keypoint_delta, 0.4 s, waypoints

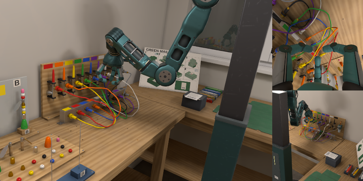R -91 364 1137, -11 99 4, -13 2 -99, 31, tips 0 -24 137, 21 12 137, -20 12 136. Base. Camera 1403, 3 32 95, 99 -10 0

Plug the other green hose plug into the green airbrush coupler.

R562491467475494506481498514t500500500i500500500m500500500 B500500500
